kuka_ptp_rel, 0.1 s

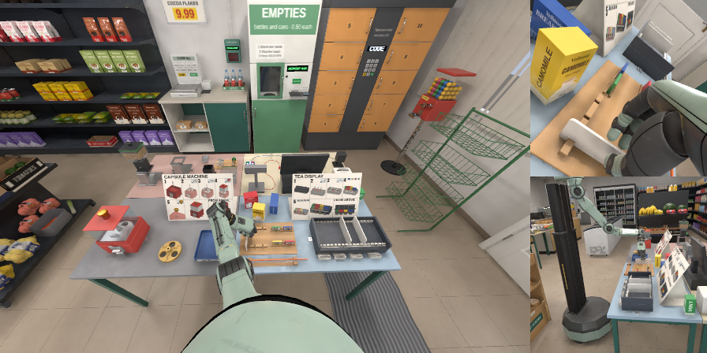R joints -29 31 52 -34 -97 112, 615 162 64, 0 0 -100, 13 -99 0, 16, tips 19 38 148, 31 74 150, 8 73 150, -13 49 79. Torso joints 746. Base. Head 6 43. Camera 113 8 975, 73 7 -68, 10 -100 0

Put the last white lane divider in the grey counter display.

PTP_REL {A1 0.01, A2 0.17, A3 -0.84, A4 0.04, A5 0.55, A6 0.36}
GRIP(9.5)
SET_middle({middle_x 0.0, middle_y -1.0, middle_z 0.0})
